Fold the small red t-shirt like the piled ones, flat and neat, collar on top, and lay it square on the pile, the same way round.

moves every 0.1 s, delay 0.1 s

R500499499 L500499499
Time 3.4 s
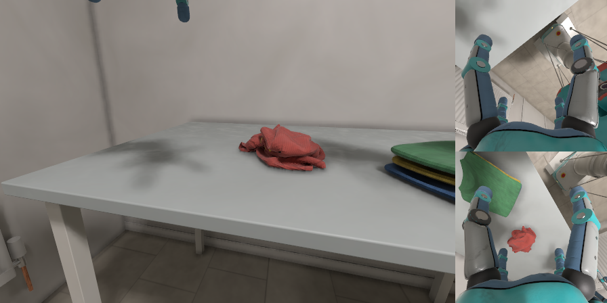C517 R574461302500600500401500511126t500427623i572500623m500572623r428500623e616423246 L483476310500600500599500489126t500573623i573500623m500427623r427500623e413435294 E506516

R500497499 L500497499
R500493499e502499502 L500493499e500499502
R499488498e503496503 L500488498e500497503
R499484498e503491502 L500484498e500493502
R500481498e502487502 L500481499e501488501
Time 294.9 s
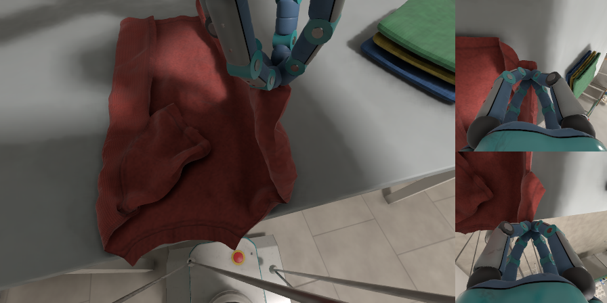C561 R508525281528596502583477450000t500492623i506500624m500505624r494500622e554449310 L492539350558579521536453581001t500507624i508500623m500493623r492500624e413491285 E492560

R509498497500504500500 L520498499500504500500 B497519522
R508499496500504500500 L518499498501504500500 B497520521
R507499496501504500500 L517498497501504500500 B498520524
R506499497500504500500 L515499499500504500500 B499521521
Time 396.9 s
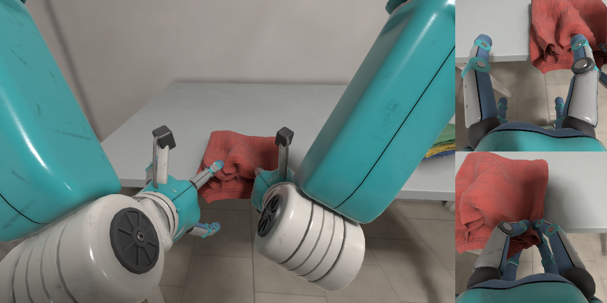C533 R520566325508548587567562460006t500489624i509500625m500509625r489500624e552480295 L482562314508552585574440530126t500573623i573500623m500427623r427500623e440479297 E500532

L500506502499500500500
L500506502498500500500
L500505503
L500503503499500500500
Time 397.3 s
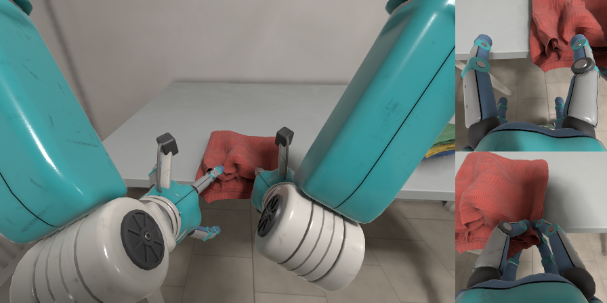C533 R520566325508548587567562460006t500489624i509500625m500509625r489500624e552480295 L482565315508554584574440531126t500573623i573500623m500427623r427500623e440480296 E500532

L500501504499500500500
L501500506
L501500509
L501499512e502496500
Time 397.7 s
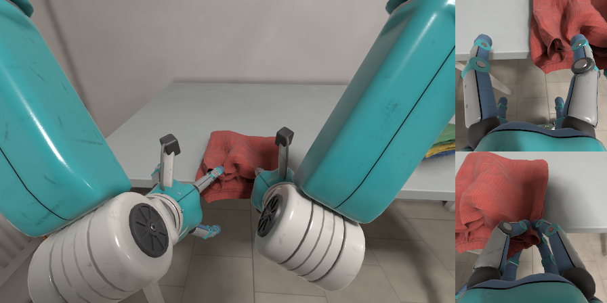C533 R520566325508548587567562460006t500489624i509500625m500509625r489500624e552480295 L482567317508555583574441533126t500573623i573500623m500427623r427500623e439481296 E500532

L501499513
L502499513
L501500511
L500499508
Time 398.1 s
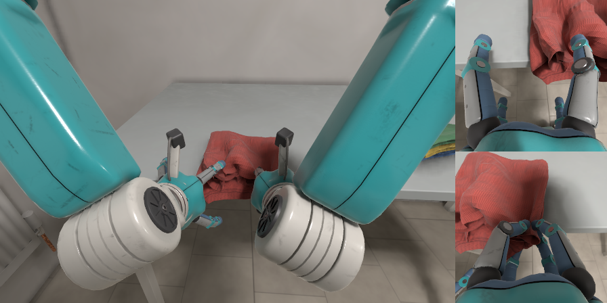C533 R520567325508548587567562460006t500489624i509500625m500509625r489500624e552480295 L483567323508555583574441532126t500573623i573500623m500427623r427500623e439480297 E500532

L500500505
L500502502
L500504500
L500506499
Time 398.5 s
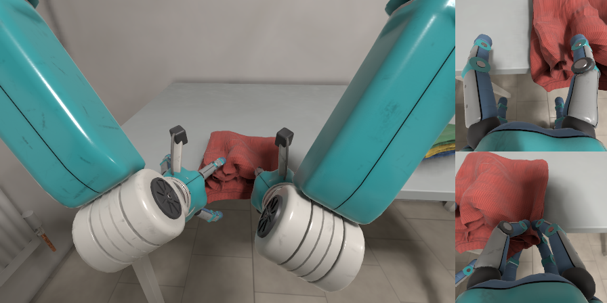C533 R520567325508548587567562460006t500489624i509500625m500509625r489500624e552480295 L483568326508555583574441533126t500573623i573500623m500427623r427500623e439480297 E500532

L501508499
L501510499e508507498
L500511499e510505498
L500511499e508505498
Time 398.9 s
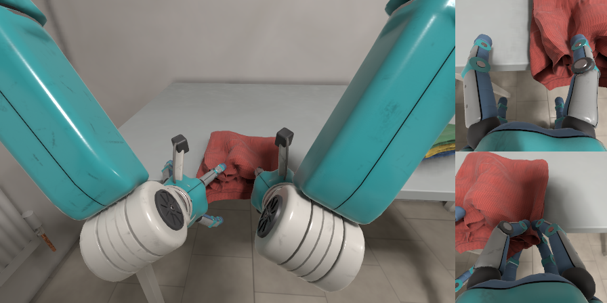C533 R520567325508548587567562460006t500489624i509500625m500509625r489500624e552481295 L483571326508555583574441533126t500573623i573500623m500427623r427500623e440483296 E500532

L500510499e506506498
L500505499
Lt500499500
Lt500498501
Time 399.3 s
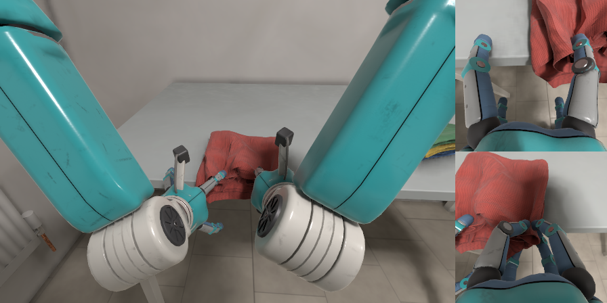C533 R520567325508548587567562460006t500489624i509500625m500509625r489500624e552480295 L483576326508555583574440532126t500574623i573500623m500427623r427500623e443485295 E500532

L500499499499500501500t500497501
hold
L500499500
Lt500497501
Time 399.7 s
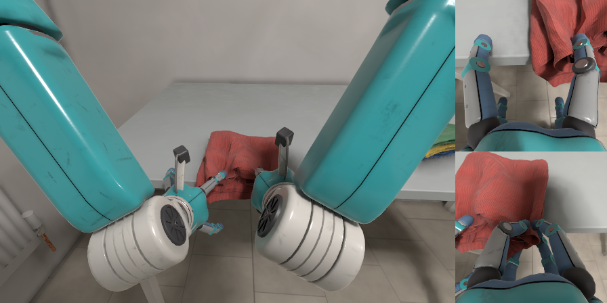C533 R520567325508548587567562460006t500489624i509500625m500509625r489500624e552480295 L483576326508556583574441533126t500574622i573500623m500427623r427500623e443485295 E500532

hold
Lt500496502
hold
Lt500496502
L498500499t500495502
L496500500e501498500
L494500500e503497500
L494500500e503497500
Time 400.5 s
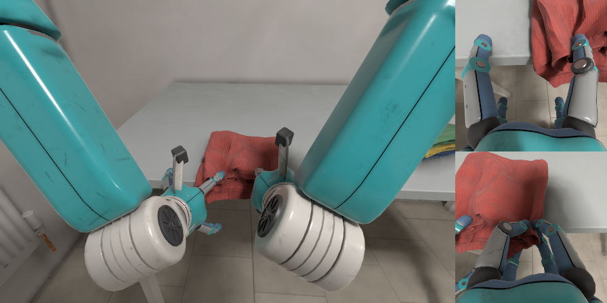C533 R520567325508548587567562460006t500489624i509500625m500509625r489500624e552480295 L482576326508555583574441533126t500574623i573500623m500427623r427500623e443485295 E500532

L494500500e502497500
L494500500e502497500
L494500500t500494502e503497500
L494500500e503497500
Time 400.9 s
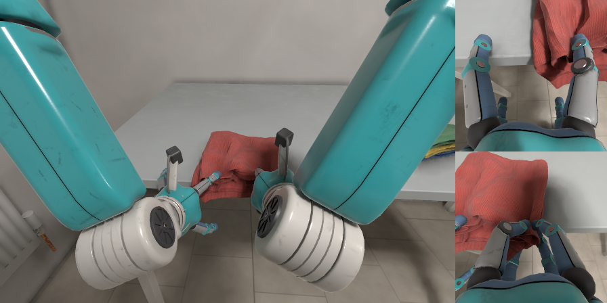C533 R520567325508548587567562460006t500489624i509500625m500509625r489500624e552481295 L480576326508555583574441532126t500574623i573500623m500427623r427500623e444483295 E500532

L493499500e502497500
L493499500e502497500
L493500500t500494502e503497500
L493500500t500494502e503497500
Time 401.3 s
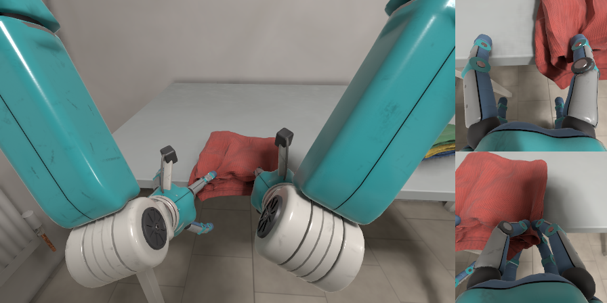C533 R520567325508548587567562460006t500489624i509500625m500509625r489500624e552481295 L478576326508555583574441532126t500573623i573500623m500427623r427500623e445482295 E500532

L493500500e502497500
L493500500t500493502e502496500
L493500500e503496500
L493500500e505498499
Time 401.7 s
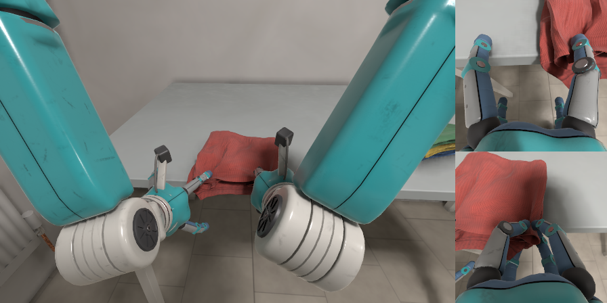C533 R520567325508548587567562460006t500489624i509500625m500509625r489500624e552480295 L475576327508555583574441532126t500574623i573500623m500427623r427500623e446480295 E500532

L495500500
Lt500492503
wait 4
Lt500492503
hold
hold
hold
